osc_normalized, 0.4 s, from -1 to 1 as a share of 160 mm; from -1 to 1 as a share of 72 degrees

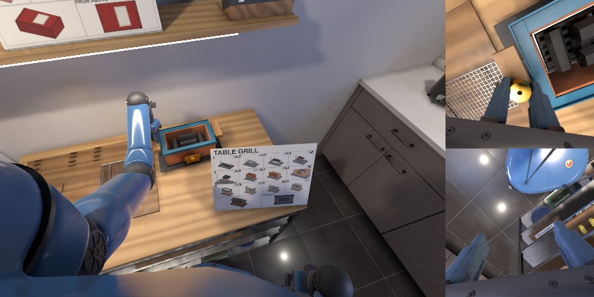R 174 -214 989, 0 0 -100, 0 100 0, 94. L 589 464 1020, 1 0 -100, -8 -100 0, 29. Base. Camera 100 17 1739, 57 14 -81, 24 -97 0

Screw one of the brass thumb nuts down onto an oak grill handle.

[0.000, 0.000, 0.000, 0.000, 0.000, 0.000, -1.00, 0.000, 0.002, 0.003, -0.001, 0.004, -0.501, 0.62, 0.000, 0.000, 0.000]
